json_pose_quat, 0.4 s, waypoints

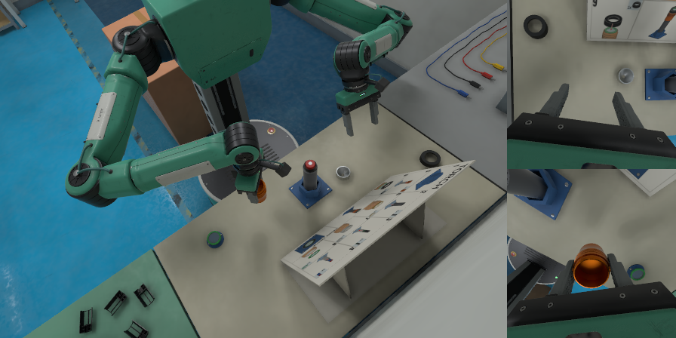R 543 -168 127, 0 1 -100, 73 -68 0, 52. L 543 198 120, 42 -5 -91, -11 -99 0, 73. Base. Camera 946 -290 868, -52 17 -84, 51 85 -15
{"right": {"position": [0.543, -0.168, 0.127], "rotation": [0.002, -0.917, -0.398, -0.002], "gripper": 0.052}, "left": {"position": [0.543, 0.198, 0.120], "rotation": [0.012, 0.975, -0.053, 0.215], "gripper": 0.073}, "base": [0.000, 0.000, 0.000]}

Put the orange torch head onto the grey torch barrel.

{"right": {"position": [0.562, -0.059, 0.199], "rotation": [0.004, -0.790, -0.613, -0.005], "gripper": 0.044}, "left": {"position": [0.543, 0.199, 0.120]}}
